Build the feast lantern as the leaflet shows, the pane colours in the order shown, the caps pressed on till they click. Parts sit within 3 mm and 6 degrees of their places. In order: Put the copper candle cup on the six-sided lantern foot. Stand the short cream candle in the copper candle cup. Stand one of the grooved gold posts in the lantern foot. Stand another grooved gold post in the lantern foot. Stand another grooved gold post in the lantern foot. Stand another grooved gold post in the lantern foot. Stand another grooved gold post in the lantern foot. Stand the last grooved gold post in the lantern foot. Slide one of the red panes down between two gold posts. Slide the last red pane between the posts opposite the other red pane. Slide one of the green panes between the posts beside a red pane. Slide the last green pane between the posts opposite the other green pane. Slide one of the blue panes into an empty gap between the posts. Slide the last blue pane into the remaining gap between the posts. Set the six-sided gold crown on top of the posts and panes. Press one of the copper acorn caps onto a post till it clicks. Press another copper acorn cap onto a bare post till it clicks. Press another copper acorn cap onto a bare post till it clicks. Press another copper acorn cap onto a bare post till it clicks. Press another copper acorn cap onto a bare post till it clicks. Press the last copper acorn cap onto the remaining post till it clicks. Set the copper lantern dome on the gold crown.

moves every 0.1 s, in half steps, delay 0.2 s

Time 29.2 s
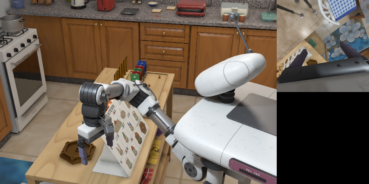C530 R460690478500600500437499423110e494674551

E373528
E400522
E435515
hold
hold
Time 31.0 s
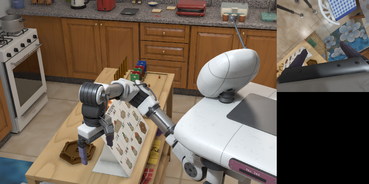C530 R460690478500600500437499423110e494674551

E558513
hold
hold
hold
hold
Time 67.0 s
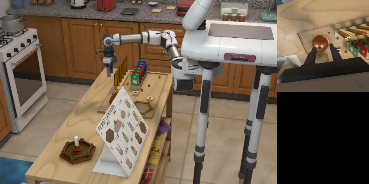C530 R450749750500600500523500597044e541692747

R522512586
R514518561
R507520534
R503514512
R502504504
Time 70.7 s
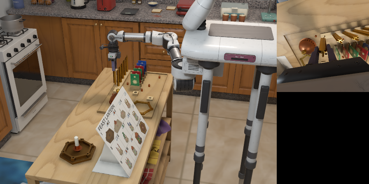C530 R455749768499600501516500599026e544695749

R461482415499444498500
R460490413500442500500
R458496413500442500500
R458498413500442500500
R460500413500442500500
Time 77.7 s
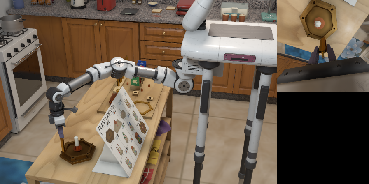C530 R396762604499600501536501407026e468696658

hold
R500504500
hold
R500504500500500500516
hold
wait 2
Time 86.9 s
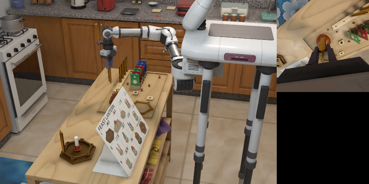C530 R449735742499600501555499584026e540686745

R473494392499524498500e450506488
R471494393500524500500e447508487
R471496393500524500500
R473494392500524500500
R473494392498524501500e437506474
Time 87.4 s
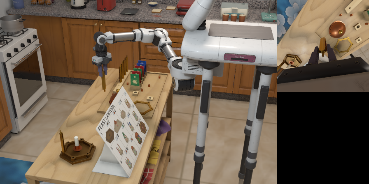C530 R441734713500600501572499569026e528686742

R471494393498524501500e434512471
R471496393500524500500e435498462
R473494392500524500500e435488453
R472492390501524502500e429508453
R471494393501524502500e429512449
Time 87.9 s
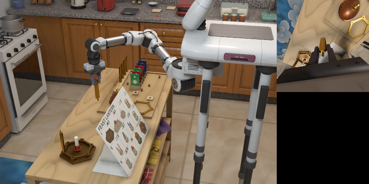C530 R433733684500600501586499552026e511685733

R471496393500524500500
R471494393498524501500
R472494390498524501500
R473494392500524500500
R471494393500522500500
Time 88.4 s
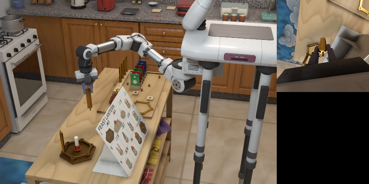C530 R426731654500600500595500531026e493684718

R471494393501522502500
R473496392499524503500
R473500392499524503500
R471506393500524500500
R472520395500524500500
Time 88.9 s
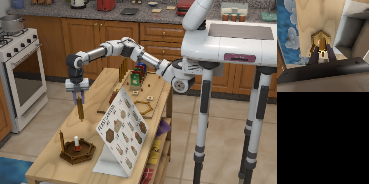C530 R418730625500600500600500509026e480682694

R474536398499522503500
R477558412499518503500
R481576428500516500500
R486588450500512500500
R492590469498506501500
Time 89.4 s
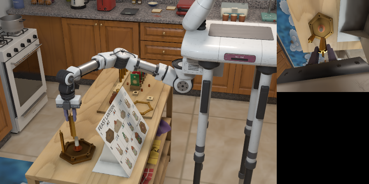C530 R412739599500600500599500489026e471687669

R497572488
R500548496
R502524499
hold
hold
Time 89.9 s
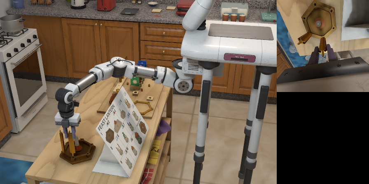C530 R410758593500600500599500485026e468697663

hold
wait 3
R500504500501502502500
R500508500
R500512500e497512503
R500514500
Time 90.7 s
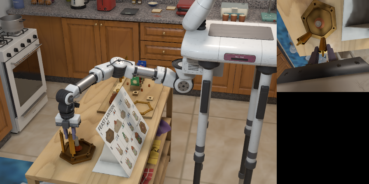C530 R410759593499600500599501484026e468698663

R500516500
R500516500
R500516500
R500514500
R500508500
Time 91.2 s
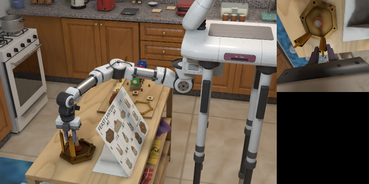C530 R410763593499600500599501484026e467700663

hold
hold
R500502500500500500516
hold
hold
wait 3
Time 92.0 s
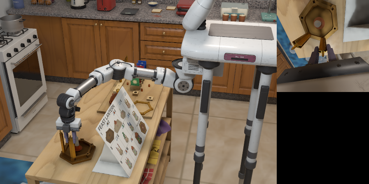C530 R410764593499600500599501484032e467701663

hold
hold
R500484500
R500466500
R498448501
R500442504
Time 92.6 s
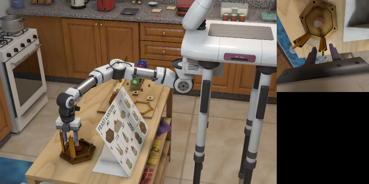C530 R410762592499600500599501484042e467701663

R505452517500496500500
R509468537500492500503
R516482567500486500500
R523486592500482500500
R528490610500478500500
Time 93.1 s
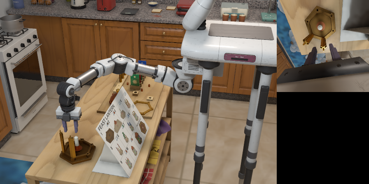C530 R411750598498600500599502488042e469694667

R531492617502476499500
R531496619501476497500
R531498619499474498500
R532498621499474498500
R532498621501476497500
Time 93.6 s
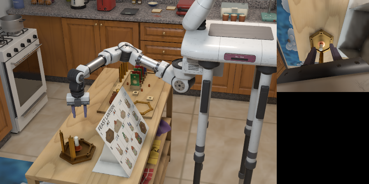C530 R419748628498600500600502509045e477689695

R531498619501476497500
R531498617500476500500e565510584
R530498620500476500500
R530498620501474497500
R531498619501474497500
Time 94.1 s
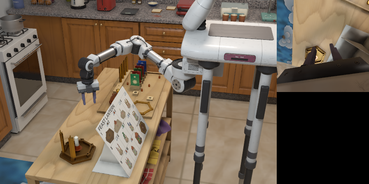C530 R427748660498600500595502532045e493689720

R531498617500476500500
R530498620500476500500
R530498620500476500500
R531498617502476499500
R531498617502476499500
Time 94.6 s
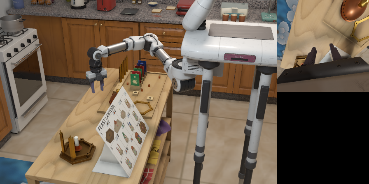C530 R436747693499600500585501553045e513692737

R529498618500476500500
R530500620499476498500e558522526
R530498620502474499500e550522521
R529498618502474499500e548518517
R529498618500476500500e542512513
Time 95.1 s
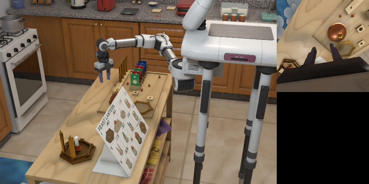C530 R444747725500600500570500571045e531696746

R530500620500476500500
R530500620502476499500
R530498620502476499500
R530498620500476500500
R530500620500474500500
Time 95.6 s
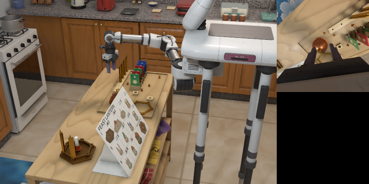C530 R452746757500600500552500585045e541700750

R529504618502474499500
R528506616502476499500
R525512604500480500500
R520518587501482502500
R513524557503488501500
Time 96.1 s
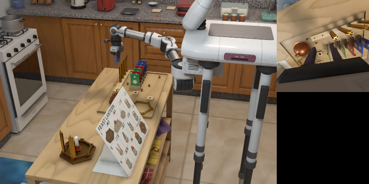C530 R461747789501600499532500595045e541702750

R506524530502492499500
R501516513
hold
hold
hold
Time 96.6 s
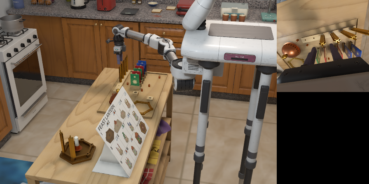C530 R464752800501600500524500597045e537706750

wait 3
R498512496501502502500
R500528494502502504500
R502546495
R502554499
R500550500
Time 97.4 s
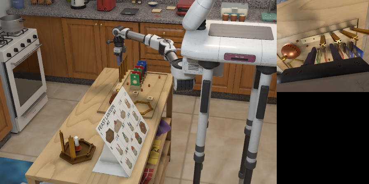C530 R464755800500600501525499597045e539707751

R500538500
R500522500
hold
hold
R499498498500500500460
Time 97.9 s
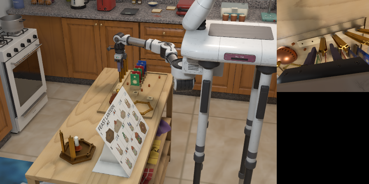C530 R464766800500600501525499597045e541712751

R500500500500500500460
R500500500500500500460
R500500500500500500464
hold
hold
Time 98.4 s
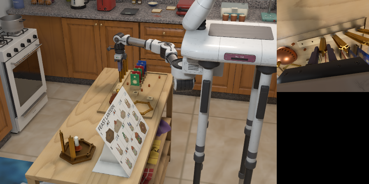C530 R464766800500600501525499597026e541712751

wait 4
R500484500
R500464500
R498436496500498500500
R495418487500494500500
R486422460502482499500
R476438432500470500500
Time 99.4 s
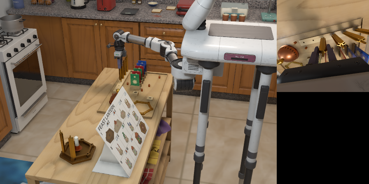C530 R464759799499600501524500597026e540709751

R470460411499462498500
R464474400499456498500
R461488395500454500500
R462494392498454501500
R463498394497454499500
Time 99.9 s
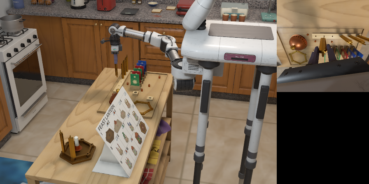C530 R457744781500600501496498600026e541701750

R461500395499454498500e474508495
R461500395500454500500
R461500395498452501500
R461500395498452501500
R463502394500454500500
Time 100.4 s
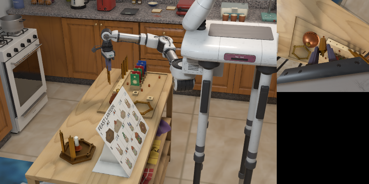C530 R446743752500600501454499589026e536701749

R463502394500454500500
R461500395499454498500
R461500395499454498500
R461500395500454500500
R461500395498454501500
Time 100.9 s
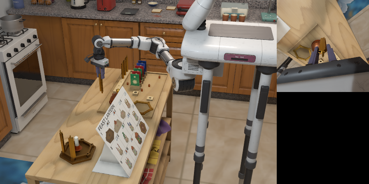C530 R436743723500600501421499561026e522701745

R461500395498454501500
R461500395500454500500
R461500395500454500500
R461500395498454501500
R462502397498454501500
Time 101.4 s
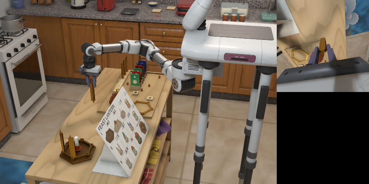C530 R425744695500600501402500522026e505701735

R463502394500454500500
R461500395501454502500
R461500395501454502500
R461500395498454501500
R461502395498454501500
